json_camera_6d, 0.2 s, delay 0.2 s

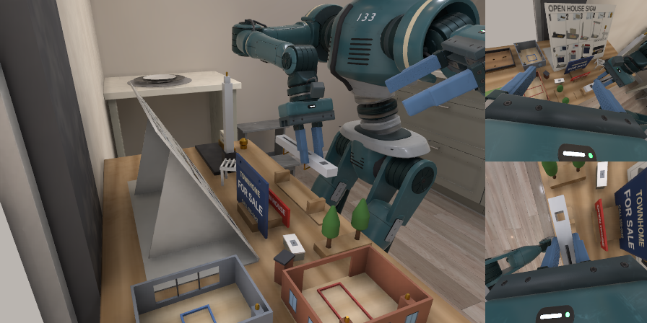R 151 -10 702, 14 99 8, -93 16 -32, 25. L 222 -95 442, -81 43 40, 21 -42 88, 110. Base. Camera 394, -1 -92 -40
{"right": {"position": [0.151, -0.010, 0.702], "rotation": [0.333, 0.027, -0.943, -0.933, 0.157, -0.325], "gripper": 0.025}, "left": {"position": [0.222, -0.095, 0.442], "rotation": [-0.544, -0.799, -0.256, 0.208, -0.424, 0.881], "gripper": 0.110}, "base": [0.000, 0.000, 0.000]}

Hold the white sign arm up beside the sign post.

{"right": {"position": [0.125, -0.098, 0.734], "rotation": [0.332, 0.028, -0.943, -0.933, 0.161, -0.323], "gripper": 0.000}, "left": {"position": [0.222, -0.095, 0.442], "rotation": [-0.545, -0.799, -0.255, 0.208, -0.424, 0.882], "gripper": 0.110}, "base": [0.000, 0.000, 0.000]}
